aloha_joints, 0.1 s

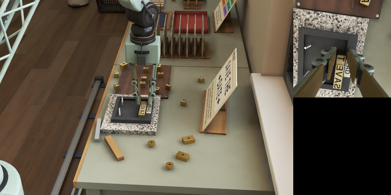R joints 35 34 114 0 32 -40, 592 -397 56, 0 0 -100, 7 -100 0, 30. Torso joints 54. Base. Camera -830 -664 923, 84 15 -51, 17 -99 -2
[0.617, 0.592, 1.989, 0.008, 0.561, -0.694, 0.17, 0.054, 0.000, 0.000, 0.000]

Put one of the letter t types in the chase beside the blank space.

[0.616, 0.591, 1.990, 0.003, 0.560, -0.689, 0.20, 0.054, 0.000, 0.000, 0.000]
